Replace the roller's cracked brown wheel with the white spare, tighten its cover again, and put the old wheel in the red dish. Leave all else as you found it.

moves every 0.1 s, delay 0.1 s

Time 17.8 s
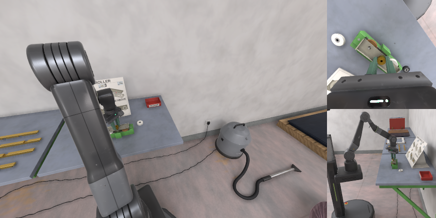C537 R425645388500600500455500411023e444526321

R501500498500446500500
R501500499500445500500
R501500499500445500500
R501500499500445500500
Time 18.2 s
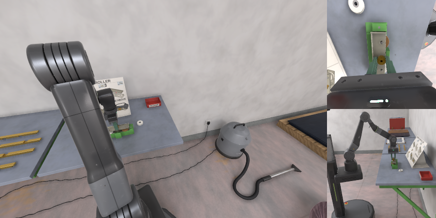C537 R425645388500600500545500411023e444526321

R501500499500445500500
R501500499500446500500
R501500499500447500500
R501501499500454500500
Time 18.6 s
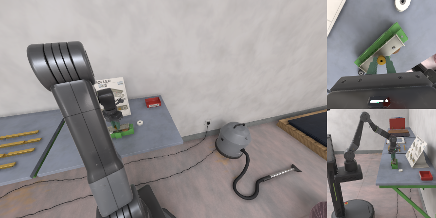C537 R425645388500600500596500473023e444526321

R501501499500464500500
R501501499500480500500
R501501499500493500500
hold
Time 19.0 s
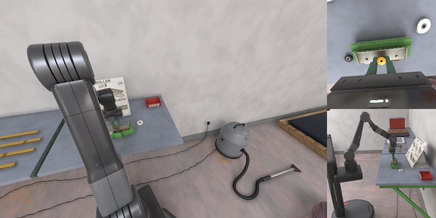C537 R425645388500600500597500524023e444526321

hold
R501501499500501500511
hold
hold
hold
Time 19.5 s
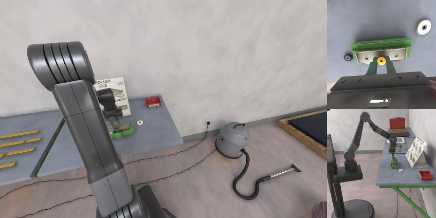C537 R425645388500600500596500526024e444526321

R500500499
hold
R500499499500502500500
R500499499500514500500
R501499499500529500500
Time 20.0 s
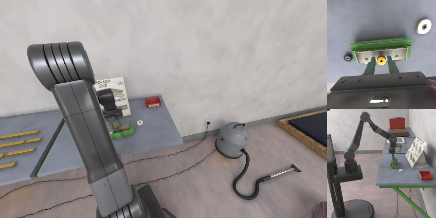C537 R425645388500600500597500525034e444526321

R501499499500542500500
R500499499500550500500
R500499499500554500500
R500499499500555499500
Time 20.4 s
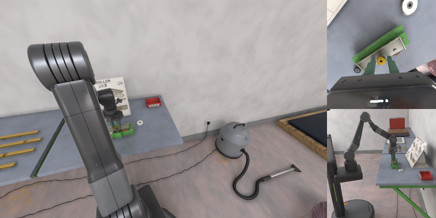C537 R425645388500600500595500467034e444526321

R501500499500555499500
R500500499500554500500
R501499499500554500500
R501499499500555500500
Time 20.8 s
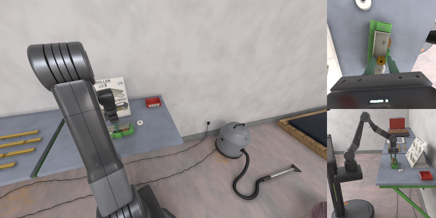C537 R425645388500600500540500408034e444526321

R500499499501555500500
R500499499500555500500
R500499499500555500500
R501500499500554500500
